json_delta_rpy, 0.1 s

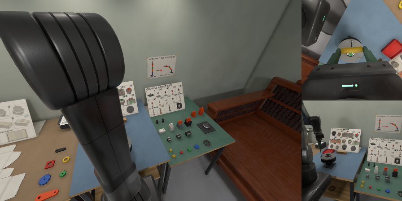R 344 63 207, 0 0 -100, 75 66 0, 71. Base. Camera -87 -29 740, 77 -27 -58, -33 -94 0

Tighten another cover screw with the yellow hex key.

{"arm": {"position": {"x": -0.5, "y": -0.3, "z": 0.0}, "rotation": {"roll": 0.1, "pitch": 0.0, "yaw": 11.9}, "grip": 0.56}}
